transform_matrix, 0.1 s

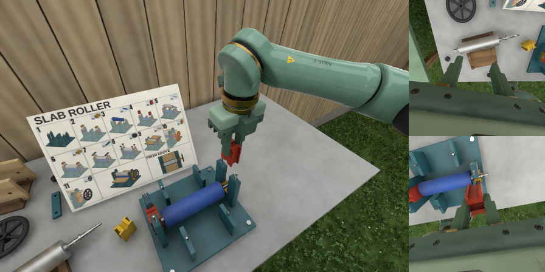R 457 -104 237, 1 0 -100, 42 -91 0, 25. L 320 420 303, 0 0 -100, 19 -98 0, 50. Base. Head -6 43. Camera 154 -8 565, 73 -7 -68, -10 -100 0
right matrix: 0.909 0.416 0.007 0.457 0.416 -0.909 0.004 -0.104 0.008 -0.001 -1.000 0.237; gripper: 0.025
left matrix: 0.983 0.186 0.002 0.320 0.186 -0.983 0.003 0.420 0.003 -0.003 -1.000 0.303; gripper: 0.050
base: 0.000 0.000 0.000
head: -0.097 0.752

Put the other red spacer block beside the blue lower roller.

right matrix: 0.915 0.404 -0.003 0.458 0.404 -0.915 -0.004 -0.105 -0.005 0.003 -1.000 0.222; gripper: 0.018
left matrix: 0.983 0.186 0.003 0.320 0.186 -0.983 0.003 0.420 0.003 -0.003 -1.000 0.303
